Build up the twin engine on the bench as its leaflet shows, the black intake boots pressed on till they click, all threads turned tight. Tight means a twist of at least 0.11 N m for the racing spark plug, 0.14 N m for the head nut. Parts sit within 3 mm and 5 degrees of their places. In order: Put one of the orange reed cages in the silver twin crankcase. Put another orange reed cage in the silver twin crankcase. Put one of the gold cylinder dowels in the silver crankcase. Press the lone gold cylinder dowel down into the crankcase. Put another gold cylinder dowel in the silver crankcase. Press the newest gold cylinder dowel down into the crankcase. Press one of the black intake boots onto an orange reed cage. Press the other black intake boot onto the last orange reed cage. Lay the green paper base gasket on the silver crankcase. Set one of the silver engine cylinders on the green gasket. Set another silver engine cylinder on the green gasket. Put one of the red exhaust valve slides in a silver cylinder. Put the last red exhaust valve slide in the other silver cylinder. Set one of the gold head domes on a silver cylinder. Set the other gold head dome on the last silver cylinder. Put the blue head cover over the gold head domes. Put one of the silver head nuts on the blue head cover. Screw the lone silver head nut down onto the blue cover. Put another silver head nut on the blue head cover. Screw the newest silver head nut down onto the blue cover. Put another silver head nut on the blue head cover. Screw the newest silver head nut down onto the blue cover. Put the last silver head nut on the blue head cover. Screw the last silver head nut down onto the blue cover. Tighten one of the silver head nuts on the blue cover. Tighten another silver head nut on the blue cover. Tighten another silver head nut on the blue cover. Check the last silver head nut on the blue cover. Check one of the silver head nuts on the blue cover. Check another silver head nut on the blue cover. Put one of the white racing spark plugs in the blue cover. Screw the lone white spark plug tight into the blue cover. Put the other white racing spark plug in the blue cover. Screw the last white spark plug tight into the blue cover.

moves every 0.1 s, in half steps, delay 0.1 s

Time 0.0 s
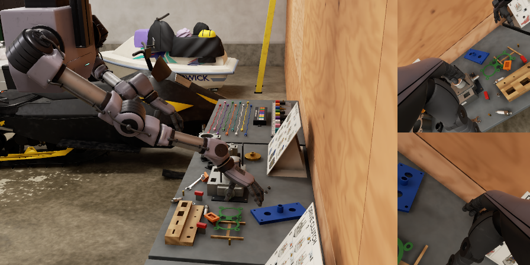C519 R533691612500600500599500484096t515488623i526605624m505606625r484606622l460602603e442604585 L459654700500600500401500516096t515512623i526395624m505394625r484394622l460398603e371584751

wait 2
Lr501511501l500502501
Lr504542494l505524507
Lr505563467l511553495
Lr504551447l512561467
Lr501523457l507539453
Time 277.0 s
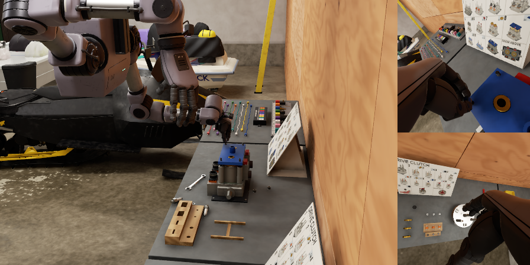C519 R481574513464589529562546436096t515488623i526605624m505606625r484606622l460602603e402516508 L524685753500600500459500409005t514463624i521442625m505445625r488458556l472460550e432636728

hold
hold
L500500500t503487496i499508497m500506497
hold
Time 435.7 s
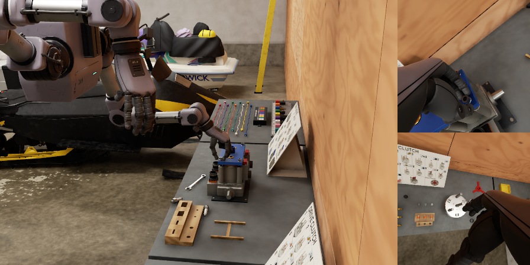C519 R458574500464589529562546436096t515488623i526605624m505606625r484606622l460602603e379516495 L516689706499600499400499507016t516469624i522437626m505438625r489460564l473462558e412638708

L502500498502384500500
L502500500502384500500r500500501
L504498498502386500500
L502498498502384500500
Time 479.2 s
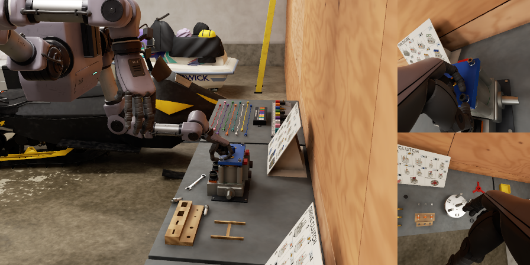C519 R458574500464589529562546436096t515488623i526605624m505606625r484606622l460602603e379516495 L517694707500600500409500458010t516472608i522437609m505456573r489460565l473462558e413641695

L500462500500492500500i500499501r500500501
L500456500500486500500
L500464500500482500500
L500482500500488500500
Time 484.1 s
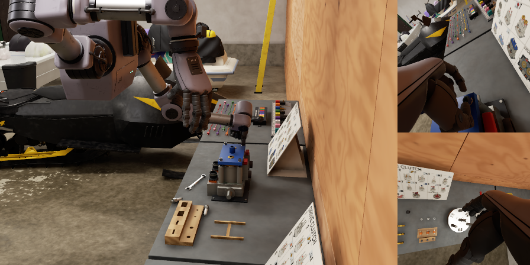C519 R489574502464589529561546436096t515488623i526605624m505606625r484606622l460602603e410516497 L544692751500600500510500401009t516471608i522437610m505457574r489460566l473462559e467632708

L500510500500512500500i500506500
Lt500502500i499506500
hold
L500500500500504500500t501501499i500501499
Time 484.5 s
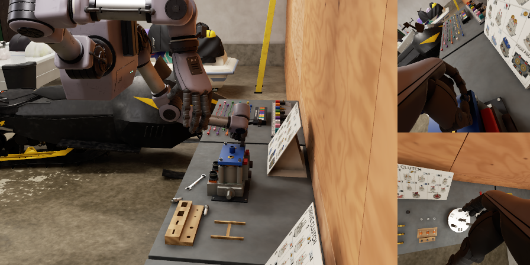C519 R489574502464589529561546436096t515488623i526605624m505606625r484606622l460602603e410516497 L544693751500600501503501400004t515469609i522444610m505457574r489460566l473462559e465633709

L500502500500524500500t501490496i499508494m500500499r500500498l500500499
L502502500500546500500t503481491i499515488m500500497r500500497l500500497
L500500502500558500500i499516488
L502498502498560498500i499516490m500500497r500500497
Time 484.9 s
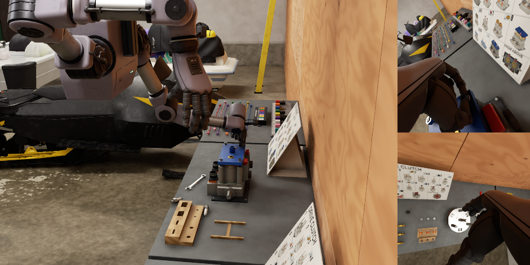C519 R489574502464589529561546436096t515488623i526605624m505606625r484606622l460602603e410516497 L544694751500600501481501402002t516467607i522444609m505456572r489460564l473462557e460634711

L502500502498560498500t502481491i499518488m500500497r500500497l500500498
L502500500500560500500t502478489i499520486m500500497l500500498
L502500500500560500500t502476487i498522484m500500497r500500497l500500498
L502500500500560500500i498522483m500500497l500499498
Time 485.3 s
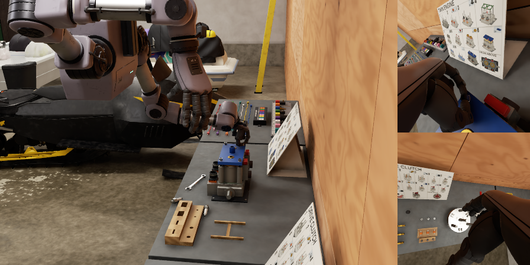C519 R489574502464589529561546436096t515488623i526605624m505606625r484606622l460602603e410516497 L544693751500600501440500420001t517467608i522444610m505456568r489460561l473462555e450633719

L502502500500558500500i498523482m500500497r500499497l500499498
L502502500498558500500t502476485m500500497l500499498
L502502500498560500500
L502502498500556498500t502481490i499518488
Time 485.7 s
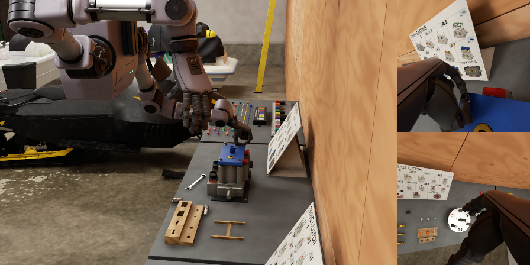C519 R489574502464589529561546436096t515488623i526605624m505606625r484606622l460602603e410516497 L545693751500600500413500452002t516467609i522444610m505456565r488459558l473461553e444630727

L500500500500536498500t501493497i499507496m500500501
L500500500500514500500t501501500i500499500r500500501l500500501
hold
Lt501502500i500498500
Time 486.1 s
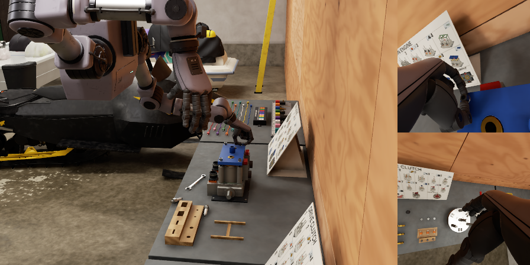C519 R489574502464589529561546436096t515488623i526605624m505606625r484606622l460602603e410516497 L545693751500600500404500472002t516467609i522444610m505456565r488459558l473461553e443627732

Lt501502500i500498500
Lt501504500i501496500
Lt500506500i501492500m500500503r500501502l500501502
Lt499504500m500500506r500501505l500501504
Lt499501500i500497500m500500506r500501506l500501505
Lt499498500m500500505r500500505
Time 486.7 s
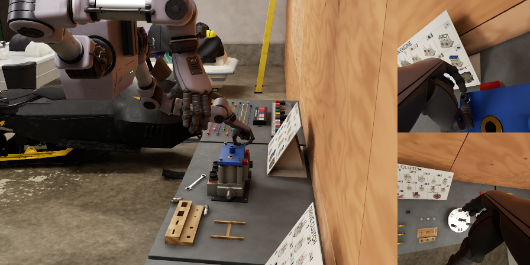C519 R489574502464589529561546436096t515488623i526605624m505606625r484606622l460602603e410516497 L545693751500600500404500471012t516473609i522436610m505457568r489460560l473462555e443627732

Lm500500503l500500502
Lm500500502l500500501
Lr500500501l500500501
Lm500500501
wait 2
L498480500500498500500
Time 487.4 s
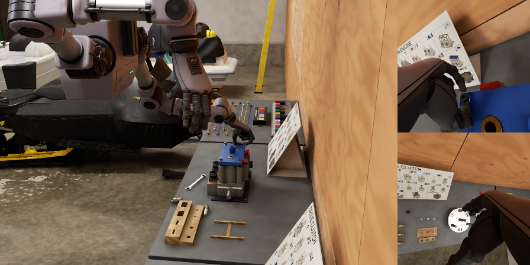C519 R489574502464589529561546436096t515488623i526605624m505606625r484606622l460602603e410516497 L545693751500600500404500471010t515471609i522436610m505457574r489460566l473462559e443627732

L498462500500494500500
L498464502500488500500
L498476500500484500500
L490486499500476500500
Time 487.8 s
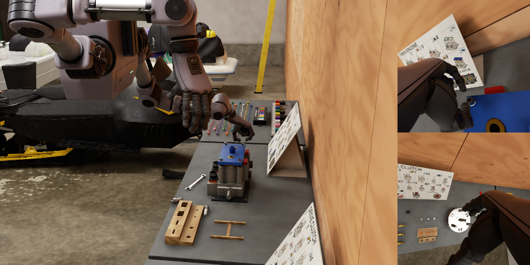C519 R489574502464589529561546436096t515488623i526605624m505606625r484606622l460602603e410516497 L545688751501600500406501467010t515471609i522436610m505457574r489460566l473462559e441625735

L482492501500464500500
L472496502500450500500
L468496502500442500500
L466496505500442500500
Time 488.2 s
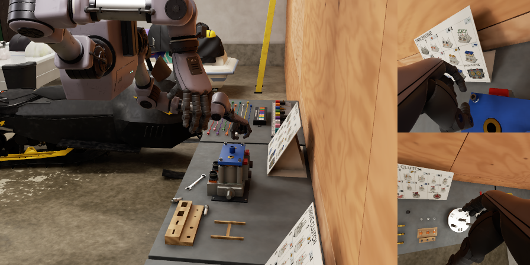C519 R489574502464589529561546436096t515488623i526605624m505606625r484606622l460602603e410516497 L540685752501600500420501439010t515471609i522436610m505457574r489460566l473462559e438627732

L470498504500448502500
L474500504500456502500
L480500502500462500500
L478500502500460500500
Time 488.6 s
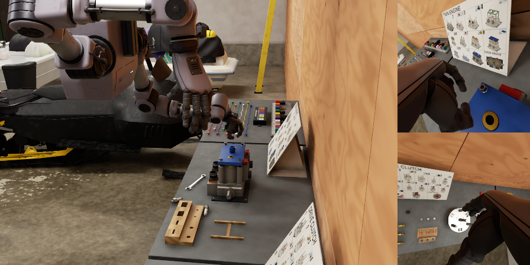C519 R489574502464589529561546436096t515488623i526605624m505606625r484606622l460602603e410516497 L535685752500600500444500417010t515471609i522436610m505457574r489460566l473462559e438629729

L474502502500456502500
L470504504500446502500
L466504505500438500500
L468508502500440500500
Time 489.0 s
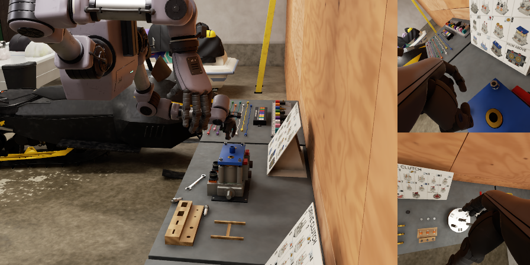C519 R489574502464589529561546436096t515488623i526605624m505606625r484606622l460602603e410516497 L529685753500600500475500403010t515471609i522436610m505457574r489460566l473462559e440632725

L472512502500448502500
L484520501500462502500
L494524502500474502500
L498518500500486500500
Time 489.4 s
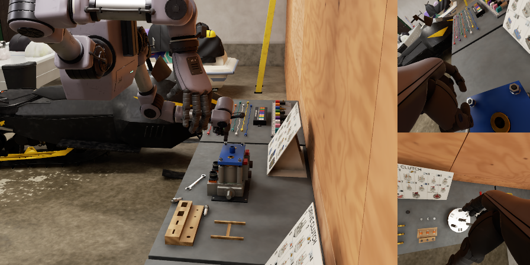C519 R489574502464589529561546436096t515488623i526605624m505606625r484606622l460602603e410516497 L524688754500600500513500401010t515471609i522436610m505457574r489460566l473462559e445634720

L500506500500496500500
hold
hold
L500506500500490500500
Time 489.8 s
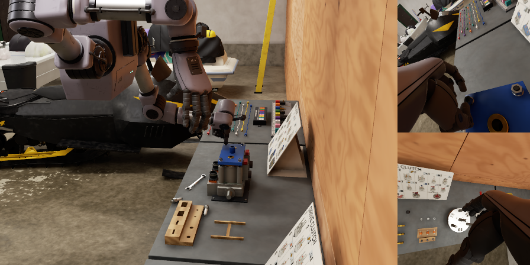C519 R489574502464589529561546436096t515488623i526605624m505606625r484606622l460602603e410516497 L523690754500600500519500402010t515471609i522436610m505457574r489460566l473462559e447634719

L500514500500480500500t500499500i500502500
L502516498500476500500t500495500i499506500
L500516498500476500500
L500510500500486500500i499506499
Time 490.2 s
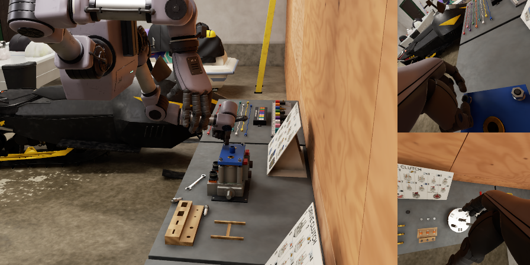C519 R489574502464589529561546436096t515488623i526605624m505606625r484606622l460602603e410516497 L523692754500600500530500405007t515470609i522438610m505457574r489460566l473462559e450634716

Lt500502499i499506499
Lt500503500i499505500
L500500500500504500500i499505500
L500502500500524500500t501495499i500504498
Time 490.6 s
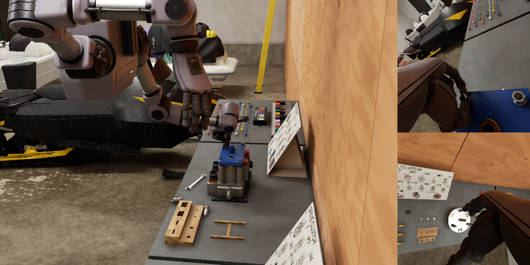C519 R489574502464589529561546436096t515488623i526605624m505606625r484606622l460602603e410516497 L523693754500600500536500407003t515469608i522445610m505457574r489460566l473462559e452634715

L500502500498546500500t502484493i499513491m500500497r500499498l500500498
L500502500498556500500t504476487i499520484r500500497
L500502500500558500500t504474485i498522482m500500497l500500497
L500502500500560500500m500500497r500500497
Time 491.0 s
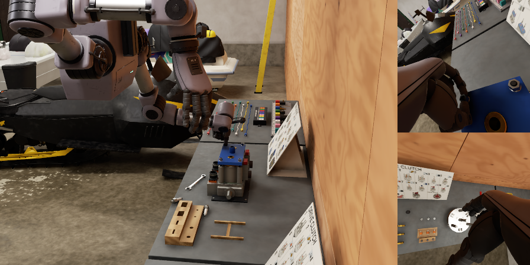C519 R489574502464589529561546436096t515488623i526605624m505606625r484606622l460602603e410516497 L524693754500600500510500400001t515468608i521446610m505457572r489460564l473462558e445634719

L500502500500560500500m500500497r500500497l500500498
L500502500500560500500i498523482m500500497l500500498
L498502500500560500500i498523481m500500497r500500497l500500498
L498502500500560500500
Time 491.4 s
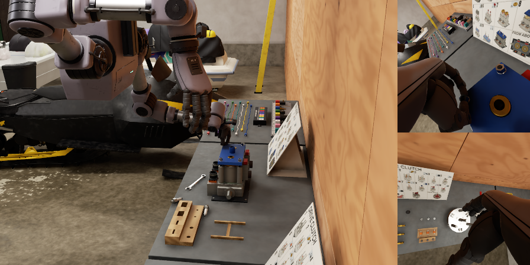C519 R489574502465589529561546436096t515488623i526605624m505606625r484606622l460602603e410516497 L524693754500600500467500406001t514467609i521446610m505456569r489460561l473462555e435632725

L498504500500560500500m500500497r500499497l500499498
L498504500500560500500
L498504500500556500500t504480489i498518487
L498502500500536500500t501493497i499507496m500500501r500500501l500501500
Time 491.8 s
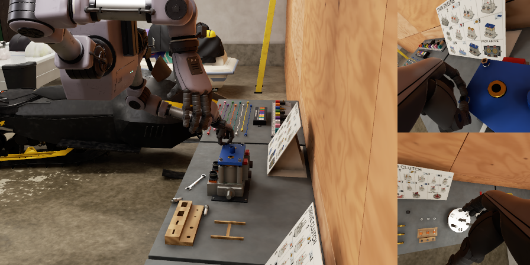C519 R489574502465589529561546436096t515488623i526605624m505606625r484606622l460602603e410516497 L525693754500600500430500428001t514467609i521446610m505456565r488459558l473462553e427626734

Lt500501500i500499500r500501501l500501501
hold
Lt500502500i500499500m500500501
Li500499500r500500501l500500501
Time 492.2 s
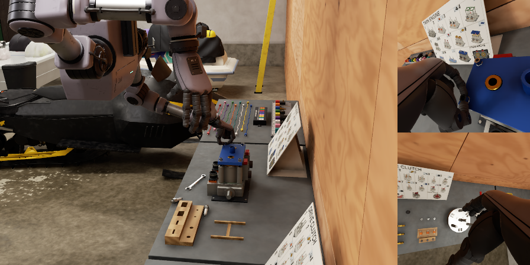C519 R489574502464589529561546436096t515488623i526605624m505606625r484606622l460602603e410516497 L525693754500600500420500440001t514467609i522445610m505456566r489460558l473462554e426623738

L498502500t501504500i501495500m500500502r500500502l500500502
Lt501507499i501490499m500500504r500500504l500500503
Li501490499m500500506r500500505l500500504
Lt501503500m500500505r500500505
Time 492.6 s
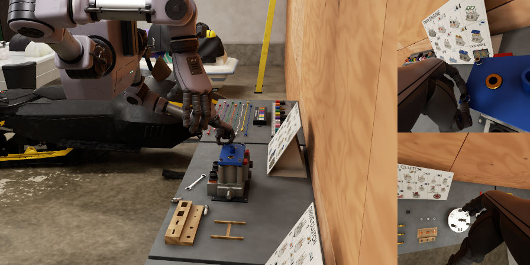C519 R489574502464589529561546436096t515488623i526605624m505606625r484606622l460602603e410516497 L524693754500600500420500440008t515471608i522440610m505457568r489460560l473463556e425623738

Lt500499500i500499500l500500502
Lt501497500m500500502r500500502l500500501
Lt500497500i500502500l500500501
hold
Lt501493498i500506497m500500498r500500499l500500499
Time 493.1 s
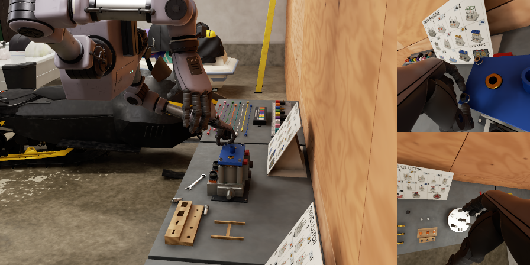C519 R489574502464589529561546436096t515488623i526605624m505606625r484606622l460602603e410516497 L524694754500600500420500440010t516472608i522435609m505457574r489460566l473463559e425623738

Lt500501500i500500501m500500501r500500501l500500501
Lt500500499i500502500m500500501r500500501l500500501
L500500500500496500500t499503502i500497502m500500501r500500501l500500501
L500500500500468500500t500501501
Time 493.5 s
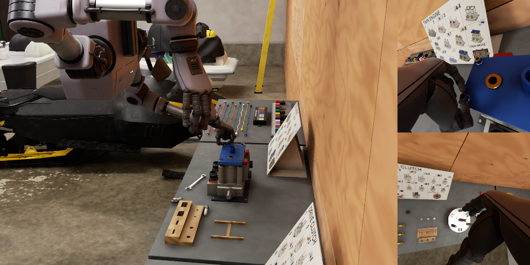C519 R489574502464589529561546436096t515488623i526605624m505606625r484606622l460602603e410516497 L524694754500600500420500440008t516470607i522438609m505457575r489460566l473463560e425623738

L500500498500436500500
L500502496500418500500
L498502498500414500500
L498500498500416500500
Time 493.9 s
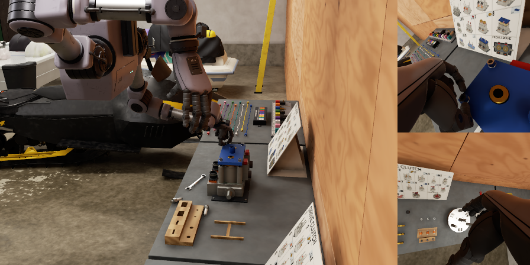C519 R489574502464589529561546436096t515488623i526605624m505606625r484606622l460602603e410516497 L524694754500600500455500411009t516471608i522436610m505457574r489460566l473463560e430629730

L498500496500416502500t500498500i500502500
L498502496500416502500t500494500i500505500
L500500498500420502500t500495500
L500500498502452502500i500500499
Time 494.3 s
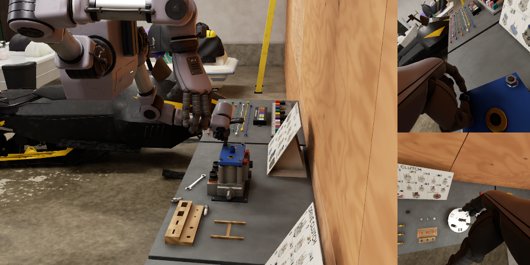C519 R489574502464589529561546436096t515488623i526605624m505606625r484606622l460602603e410516497 L524693754501600499521499402005t515467608i522439610m505457574r489460566l473463560e448634717

L498500498502482502500t500502500i500501499
Lt501493496i499509495m500500498r500500498l500500498
L500500502500504500500t502485492i498518490m500500497r500500497l500500497
L502500502500522500500t503478487i498521486m500500497r500500497
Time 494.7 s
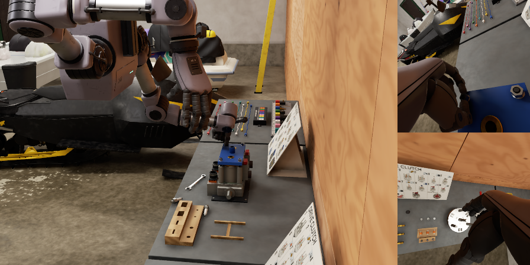C519 R489574501464589529561546436096t515488623i526605624m505606625r484606622l460602603e410516497 L524694753500600500528500404001t515466608i522443608m505457573r489460565l473462558e450634716

L502500504500544500500i499518488m500500497r500500497l500500497
L500500504500554500500t504479489i499518489m500500497r500500497
L500500504500558500500t504478488i498518488m500500497r500500497l500500498
L500500504500558500500t505477487i499519487m500500497r500500497l500500498
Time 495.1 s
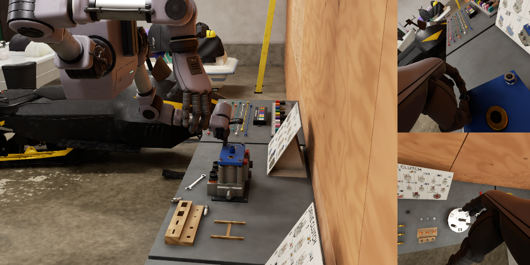C519 R489574501464589529561546436096t515488623i526605624m505606625r484606622l460602603e410516497 L524693754500600500497500400001t515466608i522444608m505457569r489460561l473462555e443634719

L502500502500556500500t505477486m500500497r500499497l500499498
L502500502500556500500m500500497l500499498
L502500502500554500500t504482490i499515490
L500500502498534500500t501494497i500506497m500500501r500501501l500501500
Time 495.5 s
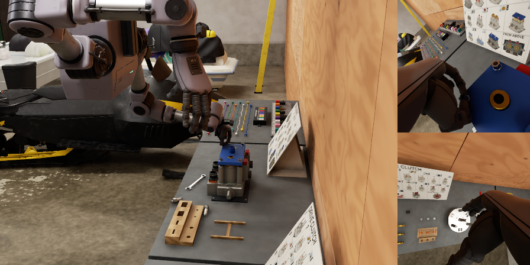C519 R489574502464589529561546436096t515488623i526605624m505606625r484606622l460602603e410516497 L524693754500600501457501410001t515466608i522444608m505456566r488459558l473462553e433631726

Lt500501500i500499500m500500502l500501501
L500500502500502500500
Lt500501500
Li500498500
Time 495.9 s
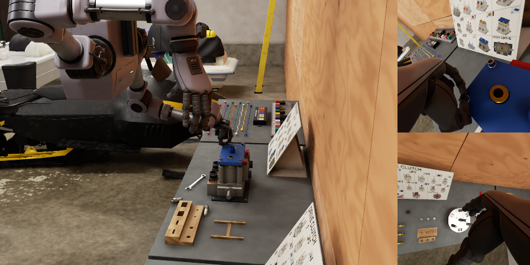C519 R489574502464589529561546436096t515488623i526605624m505606625r484606622l460602603e410516497 L524693754500600500448500415003t515468608i522443608m505456567r489460559l473463554e430629729

Lt500503500i500497500
Lt500504500i500494501m500500502r500500502l500500502
Lm500500504r500500504l500500504
Lm500500505r500500505l500500504
Lm500500504r500500504l500500503
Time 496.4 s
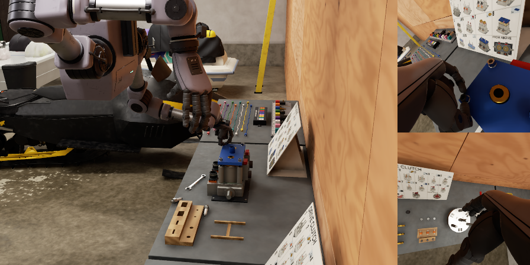C519 R489574502464589529561546436096t515488623i526605624m505606625r484606622l460602603e410516497 L524693754500600500448500415009t515471608i522438609m505457569r489460561l473463556e430629730

Lt501500500i500499500m500500503r500500503l500500502
hold
hold
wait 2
L500502500500494500500
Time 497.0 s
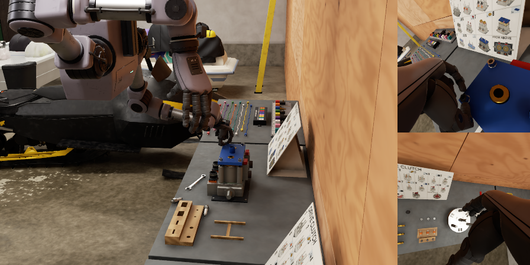C519 R489574502464589529561546436096t515488623i526605624m505606625r484606622l460602603e410516497 L524693754500600500448500414010t516471608i522436609m505457574r489460566l473463559e430629730

L500502500500486500500t500498500i500501500
L500500498500484500500t500495500i500505500
L500500498500486500500
L500500500500490500500i500505500
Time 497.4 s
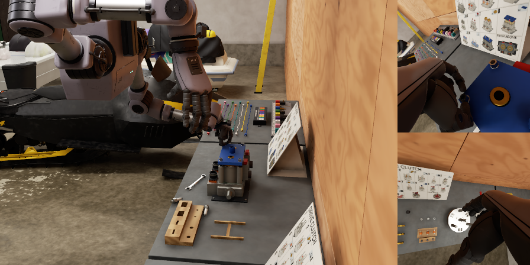C519 R489574502464589529561546436096t515488623i526605624m505606625r484606622l460602603e410516497 L524694754500600500456500410006t516469608i522439609m505457574r489460566l473463559e432631727

Lt500503500i500505500
L500500500500500500500i500505500
L500500500500504500500i500505500
L500500500500524500500i500505500
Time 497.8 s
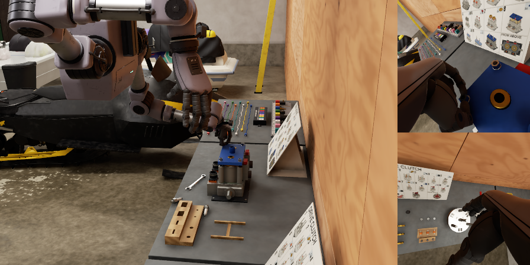C519 R489574502464589529561546436096t515488623i526605624m505606625r484606622l460602603e410516497 L524694754500600500459500409004t516469608i522444609m505457574r489460566l473463559e432631727

L500502500500544500500t501490497i500507496m500500499r500500499l500500499
L500502500500554500500t502481492i499514489m500500497r500500497l500500498
L500502498498556500500t503474487i498521483l500500497
L500502500498558500500t504475487i498521483m500500497r500500497
